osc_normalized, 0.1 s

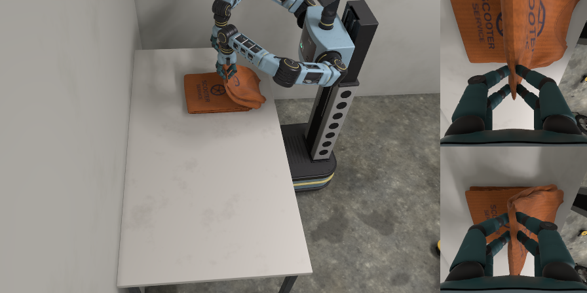R 522 -94 231, -1 0 -100, -100 1 1, 2, tips 17 -10 130, 19 8 131, -19 9 131, -19 -9 131. L 522 96 230, -1 0 -100, -100 1 1, 2, tips 20 8 131, 19 -10 131, -19 -9 131, -19 9 132. Base. Camera 770 1465 1492, -10 -60 -79, -99 13 3

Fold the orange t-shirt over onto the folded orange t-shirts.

[0.036, 0.001, -0.039, 0.000, 0.000, 0.000, 1.00, 0.000, 0.000, 0.000, 0.000, 0.000, 0.000, 0.000, 0.000, 0.000, 0.000, 0.000, 0.000, 0.035, -0.005, -0.030, 0.000, 0.000, 0.000, 1.00, 0.000, 0.000, 0.000, 0.000, 0.000, 0.000, 0.000, 0.000, 0.000, 0.000, 0.000, 0.000, 0.000, 0.000, 0.000]
